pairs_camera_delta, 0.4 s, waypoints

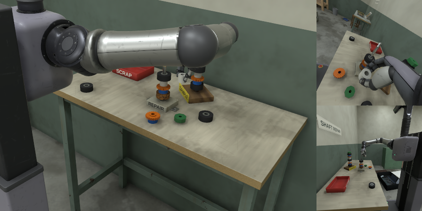R 79 -94 1074, -36 87 34, -38 -47 80, 20, tips 12 21 104, 21 54 105, 5 54 105, -8 36 47. Base. Camera 1396, 4 -87 -48

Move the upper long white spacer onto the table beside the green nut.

position x=+34 y=+110 z=-18 rotation rx=-0.2 ry=+0.0 rz=-0.1 grip=-15 thumb thumb_x=+1 thumb_y=+11 thumb_z=-3 index index_x=-1 index_y=-8 index_z=-2 middle middle_x=+0 middle_y=-6 middle_z=-2 ring ring_x=+0 ring_y=+0 ring_z=+0 | base forward=+0 left=+0 turn_left=+0.0
